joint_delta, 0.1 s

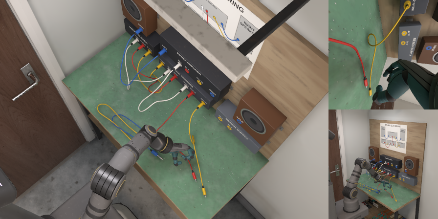R joints -13 28 7 109 106 -60 -106, 494 -17 75, -19 -64 -74, 95 -32 3, 16, tips 14 18 91, 14 58 92, 5 37 63. Torso joints 538. Base. Camera 158 -264 1593, 26 29 -92, 74 -67 0

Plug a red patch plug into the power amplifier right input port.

R524539471487463522528494t500502500i500496499m500500499 B500500500
